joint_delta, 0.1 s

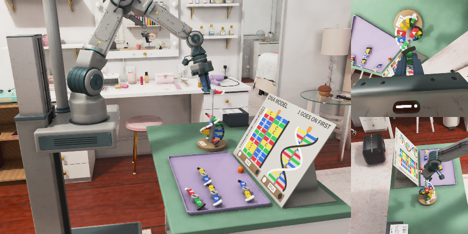R joints -52 32 -51 107 15 42 43, 573 62 1016, 22 -21 -95, 72 70 1, 13. Torso joints 533. Base. Camera 259 -1268 1319, 12 95 -30, 99 -13 -2

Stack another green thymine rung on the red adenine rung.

R515520521514516467494487 B500500500
